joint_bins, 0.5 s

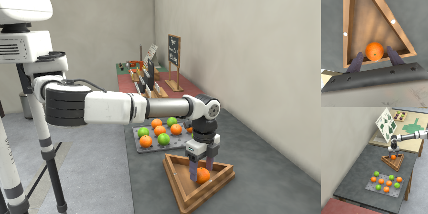R joints 72 98 -101 96 -84 79 -101, 725 -229 863, 0 -1 -100, 83 55 0, 69. Torso joints 633. Base. Camera 516 -804 1325, 13 92 -37, 99 -14 -2

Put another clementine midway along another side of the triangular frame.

135 147 148 171 144 137 164 160 128 128 128 128
